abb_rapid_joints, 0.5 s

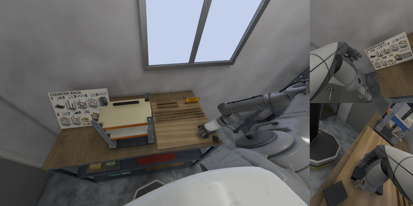R joints 25 89 -80 94 154 -34 -119, 308 -528 855, 0 0 -100, 26 96 0, 32, tips 15 27 134, 25 75 135, 6 76 135, -11 70 131. L joints 44 96 -9 120 90 -86 42, 536 441 1434, 0 0 -100, -100 0 0, 104, tips 9 10 133, 25 -112 135, 7 -113 135, -11 -113 131. Torso joints 902. Base. Head -23 47. Camera 127 -31 1600, 63 -26 -73, -39 -92 0
T_ROB_R: MoveAbsJ [25.4,88.7,-80.0,93.9,153.7,-34.2,-119.5], vmax, fine, tool0;
T_ROB_R: g_MoveTo 32.3;
T_ROB_R: Set_thumb [14.7,26.9,133.8];
T_ROB_R: Set_index [25.0,75.0,135.0];
T_ROB_R: Set_middle [6.4,75.7,135.2];
T_ROB_R: Set_ring [-11.3,70.5,131.4];
T_ROB_L: MoveAbsJ [43.7,95.5,-8.5,120.4,90.1,-86.2,42.0], vmax, fine, tool0;
T_ROB_L: g_MoveTo 103.7;
T_ROB_L: Set_thumb [8.8,9.9,133.1];
T_ROB_L: Set_index [24.9,-112.5,134.8];
T_ROB_L: Set_middle [6.5,-112.6,135.3];
T_ROB_L: Set_ring [-11.3,-113.2,131.3];
Set_torso [902.0];
Set_base [0.0,0.0,0.0];
Set_head [-22.8,46.9];

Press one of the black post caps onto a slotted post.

T_ROB_R: MoveAbsJ [24.5,94.6,-76.5,100.5,151.2,-34.6,-114.9], vmax, fine, tool0;
T_ROB_R: g_MoveTo 17.2;
T_ROB_R: Set_thumb [15.4,41.9,130.1];
T_ROB_R: Set_index [23.7,64.9,132.9];
T_ROB_R: Set_middle [6.3,69.7,133.4];
T_ROB_R: Set_ring [-11.3,70.9,131.4];
T_ROB_L: MoveAbsJ [44.3,95.4,-8.7,120.2,90.2,-86.5,41.9], vmax, fine, tool0;
Set_torso [900.0];
Set_base [0.1,0.1,0.0];
Set_head [-22.9,47.0];
